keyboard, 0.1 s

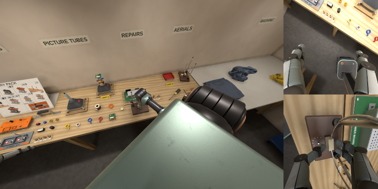R -18 760 454, -5 97 23, -24 -24 94, 23, tips 0 -21 145, 12 20 146, -12 19 147. L -600 537 21, -23 95 20, 73 3 69, 126, tips 0 75 145, 12 -74 147, -12 -74 147. Base. Head -44 53. Camera 840, 0 80 60, 100 0 0

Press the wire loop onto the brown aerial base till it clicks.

R> z3
